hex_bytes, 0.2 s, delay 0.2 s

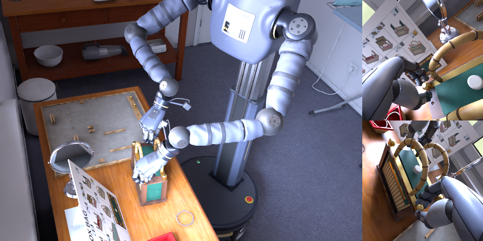R -15 1056 1056, 0 100 1, -57 0 -82, 8, tips 15 35 124, 24 57 125, 6 58 125, -10 43 56, -22 42 51. L -30 1054 858, 0 100 1, 94 0 35, 20, tips 17 -30 124, 25 -67 126, 6 -64 125, -10 -42 59, -22 -40 53. Base. Camera 1202, 6 67 74, 100 -9 0

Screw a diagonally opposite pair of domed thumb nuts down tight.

800800800800800800FFF8008008008008008008008008008008008008008008007FC7FE7FA8048085E8C5C8008008007FF80C7FE7FC82080180080380D7FC80A80C800800800
